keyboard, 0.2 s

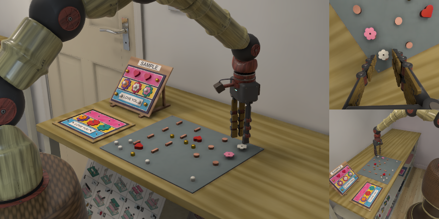R 220 663 1354, 0 100 1, -32 -1 95, 39. Base. Camera 716, -1 39 92, 100 3 0

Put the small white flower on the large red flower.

> d1 f4 s1
